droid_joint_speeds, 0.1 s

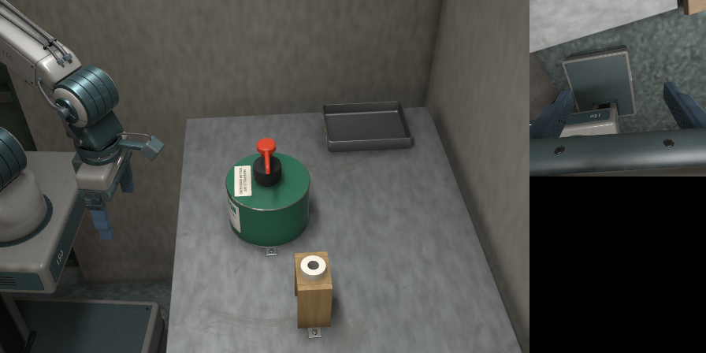R joints 23 -3 -5 116 0 67 -24, 370 -173 263, 0 0 -100, -8 -100 0, 98. Torso joints 437. Camera 686 -873 993, -8 73 -68, 100 7 -3

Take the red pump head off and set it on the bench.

[-0.27, 0.18, 0.30, -0.17, 0.01, -0.01, 1.55, 0.16, 0.000]
